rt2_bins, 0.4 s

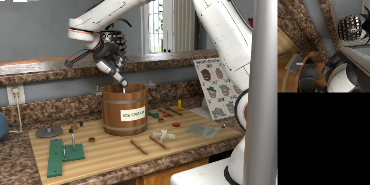R 663 104 215, -15 -62 -77, 97 -26 2, 23, tips 21 36 176, 22 97 178, 9 62 105, -14 57 94, -30 56 84. Base. Camera -346 516 430, 88 -42 -24, -44 -90 -3

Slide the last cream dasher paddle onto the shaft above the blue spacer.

0 122 113 134 134 130 87 213 128 128 128 128 128 128 128 128 128 128 128 128 128 128 128 128 128 128
